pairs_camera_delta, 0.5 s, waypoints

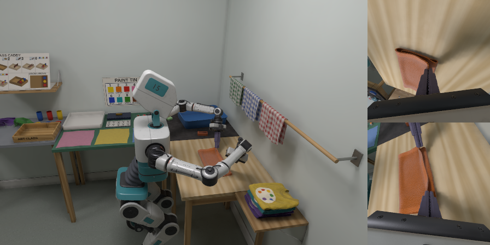R 290 277 1659, -25 54 80, 93 37 4, 2. L 246 177 1862, -6 99 -11, 82 11 56, 2. Base. Camera 1024, 2 -90 -44

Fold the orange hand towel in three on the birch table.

R: position x=+8 y=+18 z=+9 rotation rx=-0.9 ry=+3.6 rz=+3.2 grip=-2 | L: position x=+8 y=+17 z=+10 rotation rx=+0.3 ry=-4.0 rz=-0.8 grip=-2 | base forward=+0 left=+0 turn_left=+0.0
